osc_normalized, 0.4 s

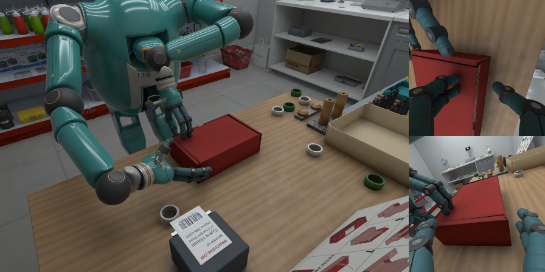R 550 -119 876, -24 93 -27, 95 17 -26, 126, tips 0 -75 146, 12 74 147, -12 74 147. L 436 -71 876, 38 0 -92, -92 -2 -38, 52, tips 0 35 145, 12 -35 146, -12 -35 146. Base. Camera 1027 -401 1335, -66 48 -58, 59 80 -2

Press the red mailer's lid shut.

[0.000, -0.068, 0.006, -0.074, -0.022, 0.014, -0.95, 0.000, 0.032, 0.006, 0.000, -0.025, 0.006, 0.000, -0.022, 0.005, 0.004, 0.004, 0.120, -0.004, 0.008, -0.001, 0.19, 0.000, 0.000, 0.000, 0.000, 0.000, 0.000, 0.000, 0.000, 0.000, 0.000, 0.000, 0.000]
